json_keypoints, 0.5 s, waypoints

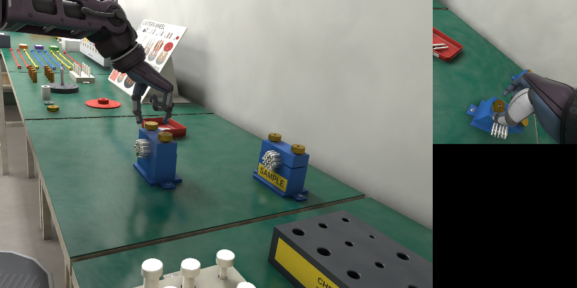R 538 -205 107, 1 1 -100, 97 26 1, 25, tips 12 13 105, 13 65 106, 5 36 62, -9 35 54, -18 33 50. Base. Camera 576 -932 312, 12 94 -32, 99 -9 11
{"arm": {"points": [536.3, -206.2, 226.9, 516.2, -210.8, 106.6, 559.2, -199.1, 107.2], "thumb": [12.2, 13.3, 104.6], "index": [12.6, 64.5, 105.6], "middle": [5.4, 36.4, 62.1], "ring": [-8.5, 35.0, 53.9], "little": [-17.8, 32.5, 49.6]}, "base": [0.0, 0.0, 0.000]}

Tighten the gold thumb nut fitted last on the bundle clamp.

{"arm": {"points": [559.3, -251.6, 231.9, 541.7, -264.8, 112.0, 575.5, -239.2, 111.8], "thumb": [12.1, 14.2, 104.7], "index": [12.6, 64.1, 105.7], "middle": [5.4, 36.2, 61.6], "ring": [-8.6, 34.0, 54.9], "little": [-18.0, 33.3, 49.0]}, "base": [-0.1, -0.1, -0.001]}
